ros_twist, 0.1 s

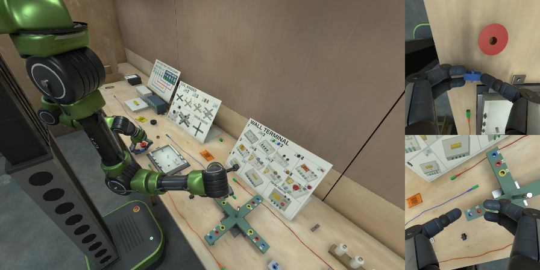R 444 -459 150, 47 1 -88, -31 -93 -18, 35, tips 0 -27 129, 12 26 131, -12 26 131. L 288 89 11, 2 0 -100, 99 -11 2, 23, tips 0 21 129, 12 -19 130, -12 -19 130. Base. Camera 64 -772 780, 49 62 -61, 79 -61 2

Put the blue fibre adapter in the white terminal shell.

right_twist: {linear: {x: 0.000, y: 0.000, z: 0.000}, angular: {x: 0.00, y: 0.00, z: 0.00}}
right_gripper: {position: 0.035}
right_thumb: {thumb_x: 0.000, thumb_y: 0.000, thumb_z: 0.000}
right_index: {index_x: 0.000, index_y: 0.000, index_z: 0.000}
right_middle: {middle_x: 0.000, middle_y: 0.000, middle_z: 0.000}
left_twist: {linear: {x: 0.003, y: -0.001, z: 0.081}, angular: {x: 0.00, y: 0.00, z: 0.00}}
left_gripper: {position: 0.020}
left_thumb: {thumb_x: 0.000, thumb_y: 0.000, thumb_z: 0.000}
left_index: {index_x: 0.000, index_y: 0.000, index_z: 0.000}
left_middle: {middle_x: 0.000, middle_y: 0.000, middle_z: 0.000}
cmd_vel: {linear: {x: 0.000, y: 0.000}, angular: {z: 0.00}}
